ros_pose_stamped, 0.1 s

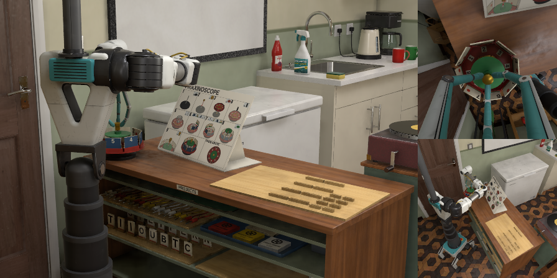R 584 112 953, 0 1 -100, -97 -25 0, 22, tips 0 -17 199, 16 9 199, -15 10 199. Base. Camera -1814 -868 1543, 94 24 -25, 24 -97 0
pose: {position: {x: 0.5838, y: 0.1121, z: 0.9532}, orientation: {x: -0.792, y: 0.611, z: 0.001, w: 0.002}}
gripper: {position: 0.0220}
thumb: {thumb_x: 0.0000, thumb_y: -0.0166, thumb_z: 0.1990}
index: {index_x: 0.0156, index_y: 0.0090, index_z: 0.1989}
middle: {middle_x: -0.0147, middle_y: 0.0097, middle_z: 0.1991}
base: {forward: 0.0000, left: 0.0000, turn_left: 0.000}

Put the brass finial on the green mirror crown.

pose: {position: {x: 0.5829, y: 0.1114, z: 0.9531}, orientation: {x: -0.562, y: 0.827, z: -0.002, w: 0.000}}
gripper: {position: 0.0075}
thumb: {thumb_x: 0.0010, thumb_y: 0.0008, thumb_z: 0.1932}
index: {index_x: -0.0098, index_y: -0.0023, index_z: 0.1881}
middle: {middle_x: 0.0100, middle_y: -0.0033, middle_z: 0.1891}
base: {forward: 0.0000, left: -0.0001, turn_left: 0.000}
